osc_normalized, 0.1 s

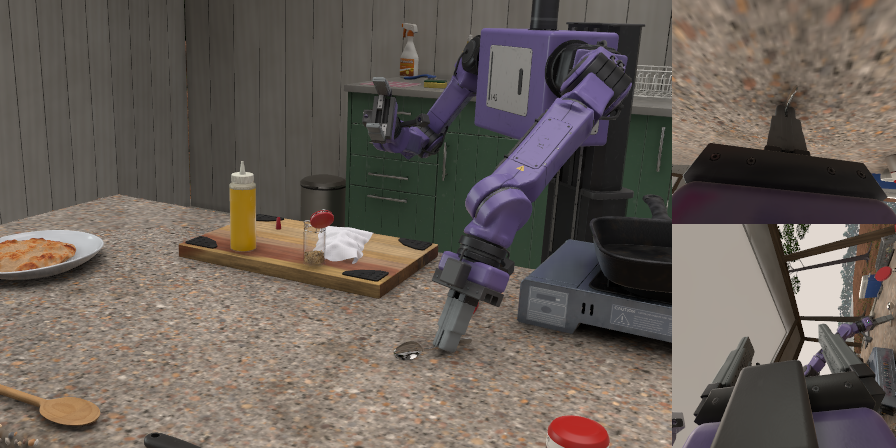R 459 36 278, 45 76 47, 23 40 -89, 94. L 560 686 17, 40 16 -90, -37 93 0, 2. Camera 992 1612 470, -26 -93 -27, -96 27 2

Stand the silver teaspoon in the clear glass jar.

[0.000, 0.000, 0.000, 0.000, 0.000, 0.000, -1.00, -0.001, 0.002, 0.025, 0.000, 0.000, 0.000, 1.00]
